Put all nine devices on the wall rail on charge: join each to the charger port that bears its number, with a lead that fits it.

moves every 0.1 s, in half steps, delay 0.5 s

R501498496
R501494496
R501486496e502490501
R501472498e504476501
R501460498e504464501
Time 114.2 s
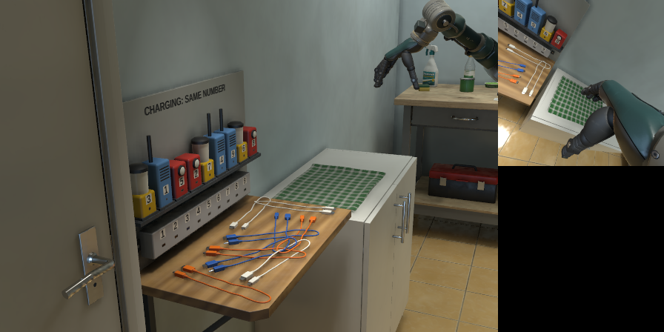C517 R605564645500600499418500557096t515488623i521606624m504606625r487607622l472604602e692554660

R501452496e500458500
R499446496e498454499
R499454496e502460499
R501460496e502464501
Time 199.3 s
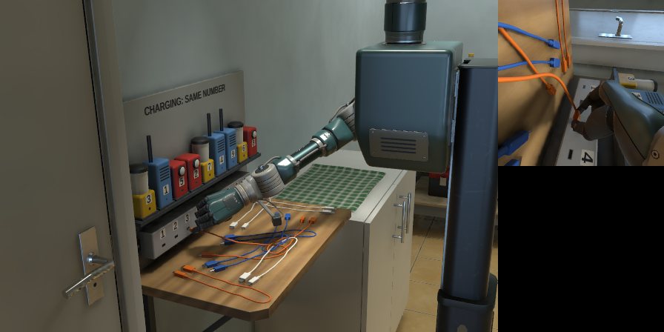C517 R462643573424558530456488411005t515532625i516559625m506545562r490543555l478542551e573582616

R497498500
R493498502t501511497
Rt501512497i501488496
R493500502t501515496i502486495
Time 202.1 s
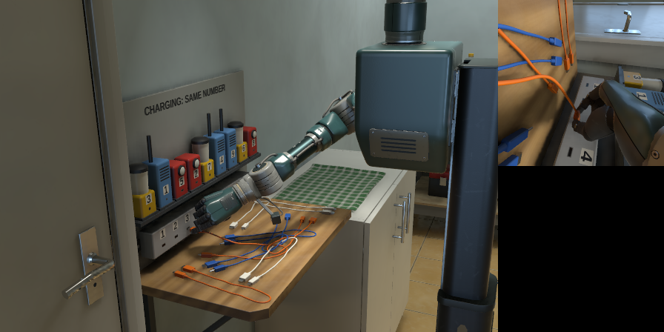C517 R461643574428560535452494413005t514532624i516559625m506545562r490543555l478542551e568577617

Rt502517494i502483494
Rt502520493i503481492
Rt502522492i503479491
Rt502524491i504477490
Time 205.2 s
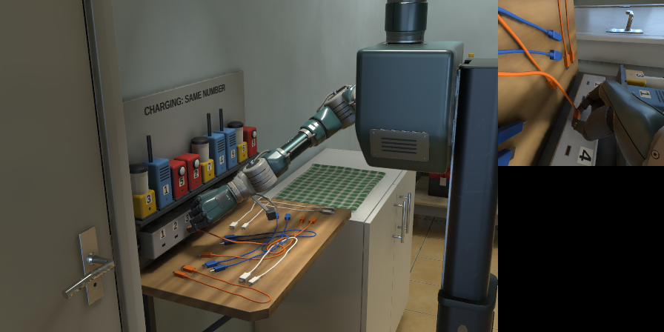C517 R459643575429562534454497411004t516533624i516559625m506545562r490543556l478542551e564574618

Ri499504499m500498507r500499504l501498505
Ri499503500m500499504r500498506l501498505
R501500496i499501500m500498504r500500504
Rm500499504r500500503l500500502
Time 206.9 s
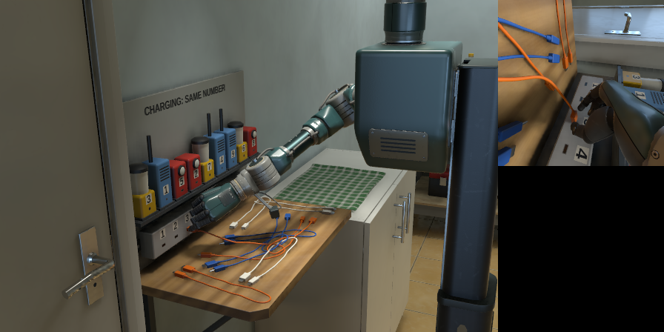C517 R461641575429562535454497411013t515527624i515567625m507543574r490540566l478539559e566573619

R543514587503454500500
R538526588503454500500
R534536590503454500500
R527540585502458501500
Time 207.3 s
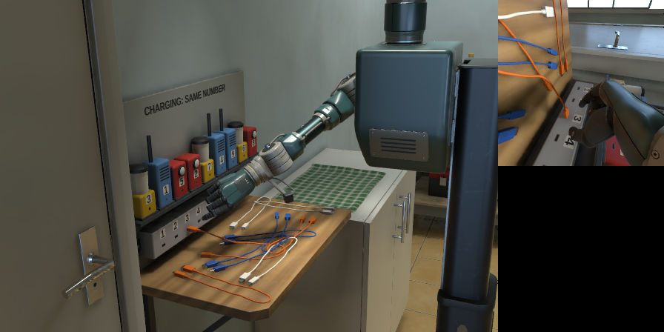C517 R472633578425561525467498406027t515518624i515576625m507544575r490540566l478539559e575564624

R523546574502462501500
R515542552503470500500
R508536529503482500500
R503522512
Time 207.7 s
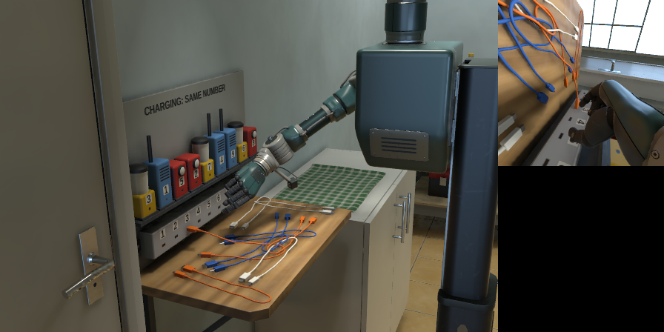C517 R481637596421561499501500400028t515517624i515576625m507544575r490540566l478539559e583559626

R503510502
R501500498500500500500
hold
hold
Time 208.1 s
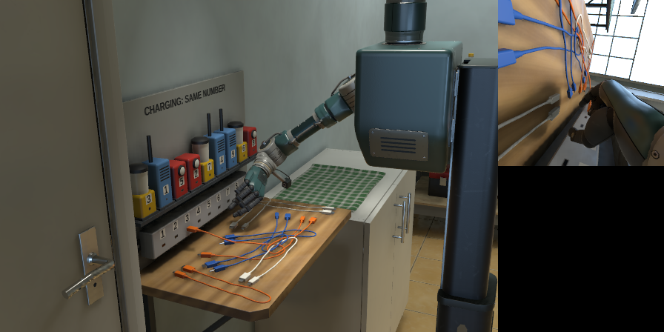C517 R485646610423560480526501403028t515517624i515576625m507544575r490540566l478539559e576564624

R501508498501500498500
R502522501501498498500
R500530500
R498530496
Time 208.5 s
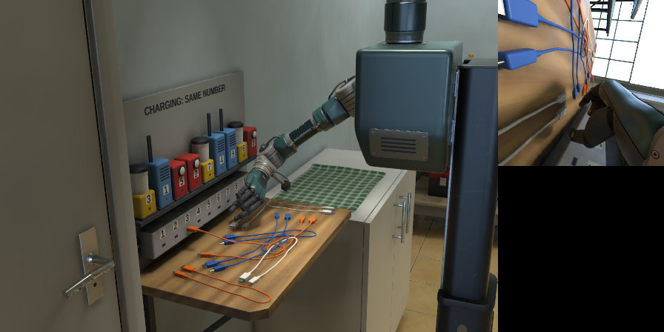C517 R485648611423560478527501404028t515517624i515576625m507544575r490540566l478539559e573566623

R499524494
R501516496
R501508498
R501502498
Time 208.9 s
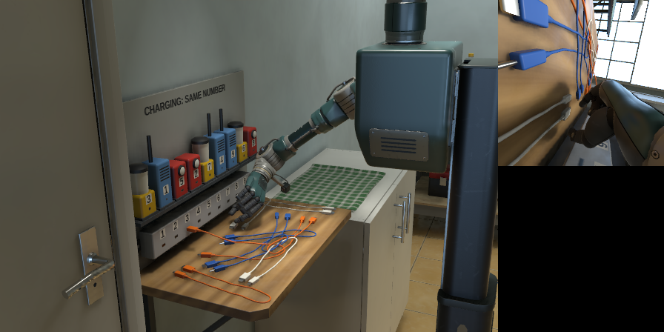C517 R485652611424561478528501404028t515517624i515576625m507544575r490540566l478539559e572568622

hold
Rt500503500i500497500
Rt500505500i500495500
hold
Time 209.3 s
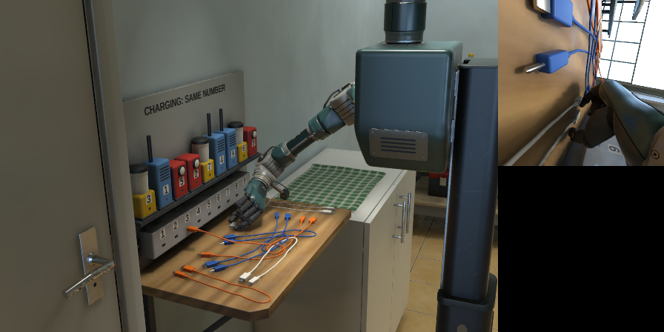C517 R485657611424561478528501404028t515517624i515576625m507544575r490540566l478539559e569572620

Rt500504500i500495500
Rt500503500i500495500
Rt501503500
Rt501503500i501495500
Rt501503500i501494500
Rt501504500
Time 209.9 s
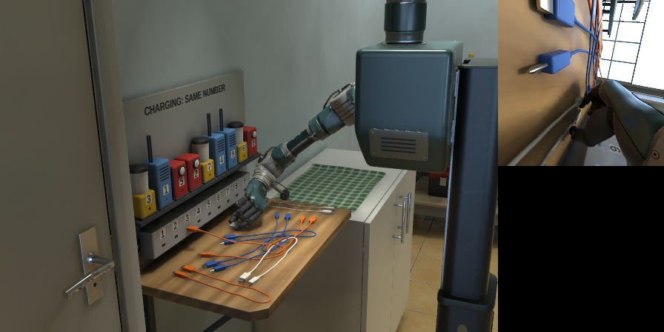C517 R485657611424561478528501404023t514521624i515573625m507544575r490540566l478539559e569572620

Rt501502500i501496499
R500500497t501507499i501491498m500500498r500500499l501500499
Rt501512497i502486496m500500497r500500497l501500497
Rt502514497i502486496m500500497
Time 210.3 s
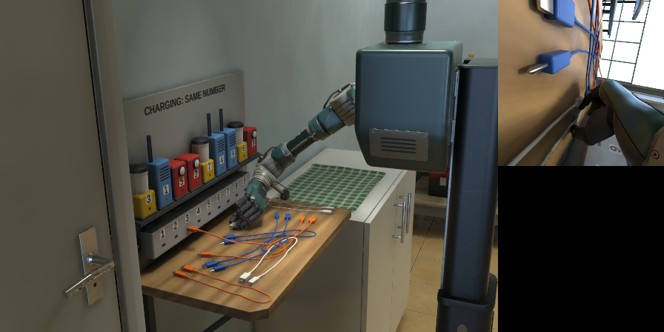C517 R485657611424561478528501404018t514523624i515570626m507544575r490540566l478539559e569572620

Rt501511497i501489497m500500497r500500497
Rm500500497r500500497l501501498
Rt501509498m500500497l501501498
Rt501509498i502490497m500500497r500500497l500501498
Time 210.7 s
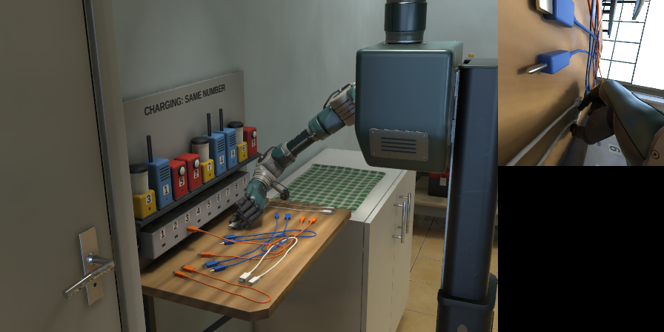C517 R485657611424561478528501404015t515525624i515566625m507544574r490540566l479539559e569572620

Rt501510498i502489497m500500497l500500498
Rt501505499i501494499m500500499r500500499l500500499
Rt500501500i500499500m500500502r500500501l500500501
R498500496t500500499i500501500m500500502
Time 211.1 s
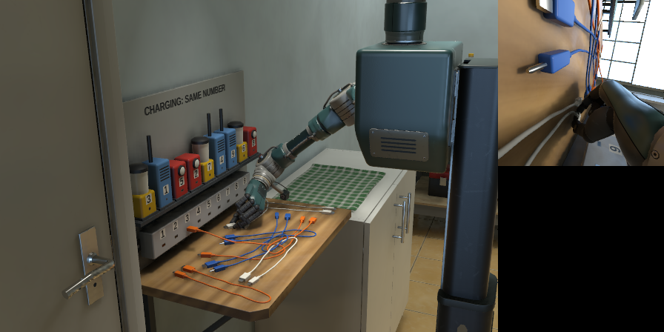C517 R485657611424561478528501404005t515532623i516560624m507544570r490540562l479539556e569572620

R492500494
R489500491t501507499i501495499m499500505r500500505l500499505
Rt502516496i503485495m499500502r500501502l500499502
Rt503524492i504477491m500500498r500501499l500501499
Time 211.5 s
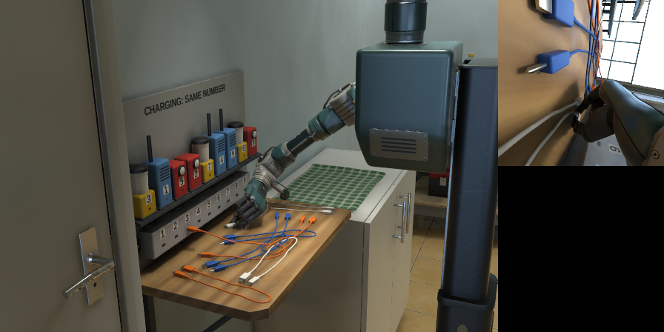C517 R485656611424561478528501404005t515532624i516560625m507544567r490540559l479540553e569572620

Rm500500497r500500497l501501498
Rt502522492m500500497r500500497l501501498
Rm500500497r500500497l501501498
hold
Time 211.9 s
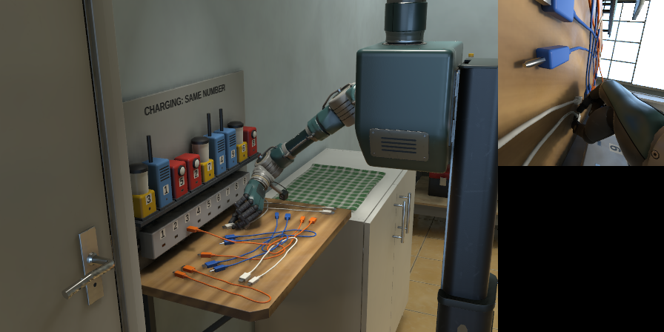C517 R484657610424561478528501404006t515531623i516560625m506543571r490540563l478539557e568572619

Ri503478490m500500497r500501497l500500498
hold
R500496497m500501498l500500498
R501482496t503522492m500501498r499501499
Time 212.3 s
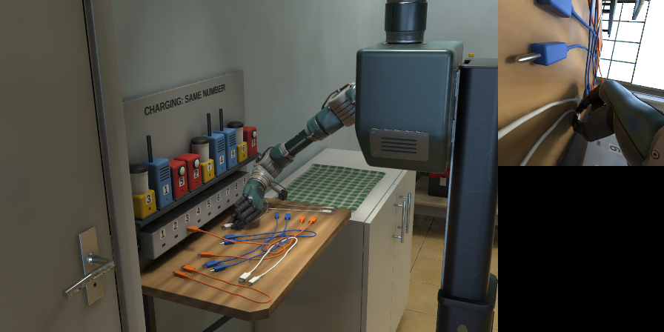C517 R484656610424561478528500404003t515533623i517559625m506544568r490541561l479540555e568572619

R513468493500502500500t503519493i504480492r499501499l500501499
R537464488500508500500t502512496i502487495l500501499
R557464492498522499500t502509497i501490496r500501499
R562464505496540499500t502508498i499491497
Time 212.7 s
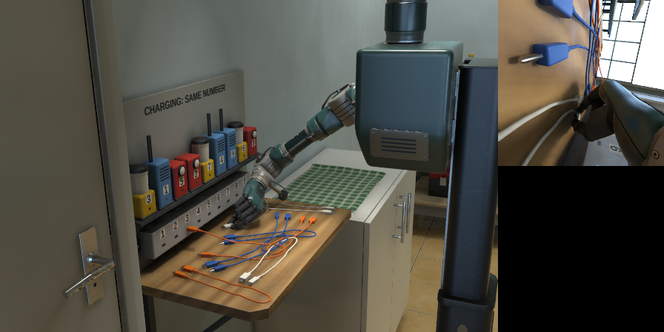C517 R484657610424561478528500404004t515533623i516559625m506544565r490541557l479541553e568572619

R557468522494552501500t502511497i501488496
R543474536494554501500t502514496i502486495
R525480545494556501500t501513496i501487495
R512486550493556502500t501509497i501491497
